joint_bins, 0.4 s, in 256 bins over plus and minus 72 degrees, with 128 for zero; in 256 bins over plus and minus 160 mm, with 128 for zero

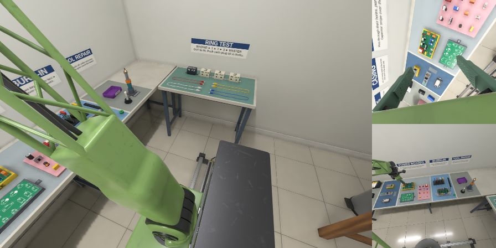R joints -8 18 108 4 32 61, 798 115 1122, 35 9 -93, -76 -55 -34, 104. Torso joints 564. Base. Head -70 45. Camera -33 118 1488, 24 -67 -71, -94 -34 0

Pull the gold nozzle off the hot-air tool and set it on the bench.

132 118 131 125 133 99 255 128 128 128 128 128 128
